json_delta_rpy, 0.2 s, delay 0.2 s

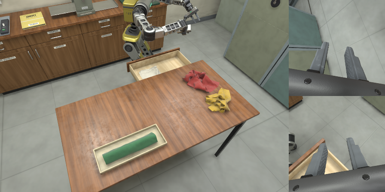R 449 -150 1008, 18 71 -68, 97 0 26, 37. L 555 149 973, 66 -34 -67, -71 0 -71, 31. Base. Camera 387 -1634 1845, -13 64 -76, 98 20 1

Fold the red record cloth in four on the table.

{"base": {"forward": 0.9, "left": 0.0, "turn_left": -0.7}}
